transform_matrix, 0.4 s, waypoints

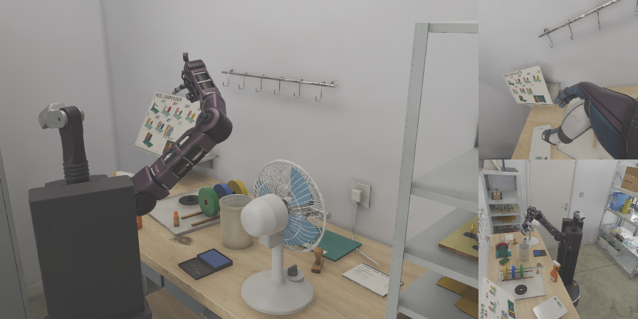R 420 -420 500, 75 48 -45, 33 -87 -37, 50, tips 13 8 104, 20 70 106, 6 70 106, -9 34 55, -18 33 50. Base. Camera -1195 55 783, 87 -38 -31, -40 -92 -1
matrix: 0.570 0.329 0.753 0.420 -0.129 -0.869 0.478 -0.420 0.811 -0.370 -0.453 0.500; gripper: 0.050; thumb: 0.013 0.008 0.104; index: 0.020 0.070 0.106; middle: 0.006 0.070 0.106; ring: -0.009 0.034 0.055; little: -0.018 0.033 0.050
base: 0.000 0.000 0.000

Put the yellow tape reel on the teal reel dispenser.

matrix: 0.696 0.200 0.690 0.425 -0.033 -0.950 0.309 -0.513 0.718 -0.238 -0.655 0.360; thumb: 0.013 0.007 0.104; index: 0.020 0.071 0.106; middle: 0.006 0.071 0.106
